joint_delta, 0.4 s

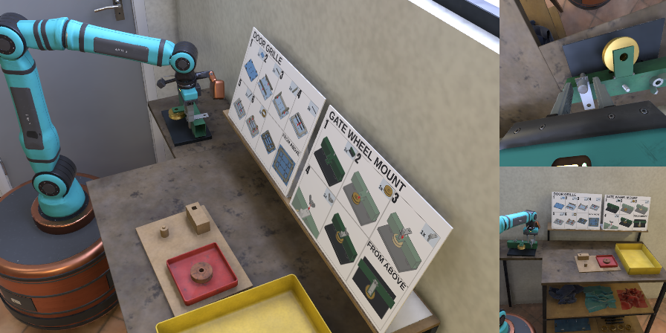R joints 24 -4 106 0 78 -21, 565 -230 103, 0 0 -100, 7 100 0, 38. Base. Camera 176 -1670 1123, 30 70 -65, 92 -39 0

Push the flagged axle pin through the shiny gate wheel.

R500501500500500500462
